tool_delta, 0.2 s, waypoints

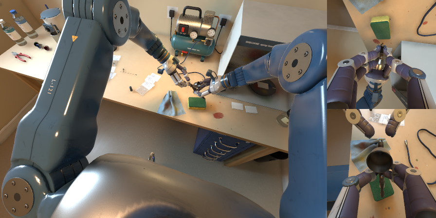R 166 560 435, -62 74 27, 36 -3 93, 2, tips 0 -9 145, 12 10 145, -12 9 145. L 109 513 457, 69 67 -27, 30 7 95, 17, tips 0 17 145, 12 -16 146, -12 -17 147. Camera 676, -1 86 51, 100 1 0

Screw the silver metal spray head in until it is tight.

R500500500500500500498t500532480i500473485m500473485 L501499514500500501501t500500500i500499501m500500500
